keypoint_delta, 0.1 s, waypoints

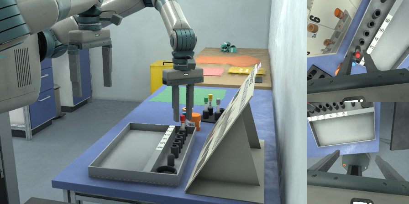R -178 243 1030, 0 100 0, -49 0 -87, 128. L 94 384 1173, 0 100 0, -93 0 -36, 35. Base. Camera 472, 0 27 96, 100 1 0

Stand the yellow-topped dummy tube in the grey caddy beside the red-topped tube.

R500500500500500500500501500 L509461517499500501499500501
